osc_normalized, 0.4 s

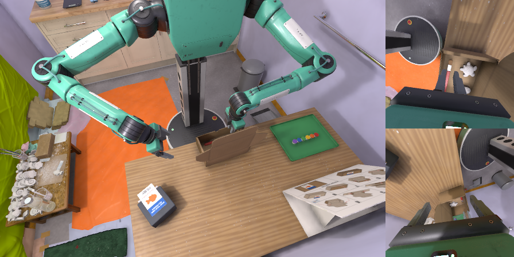R 476 -269 184, 0 49 -87, -99 14 8, 100. L 440 52 99, -6 0 -100, 100 3 -6, 18. Base. Camera 874 -264 896, -52 14 -84, 30 95 -3

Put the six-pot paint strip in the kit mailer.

[0.000, 0.003, 0.001, 0.000, 0.000, 0.000, -0.82, 0.088, 0.559, 0.160, 0.000, 0.000, 0.000, 0.67, 0.000, 0.000, 0.000]
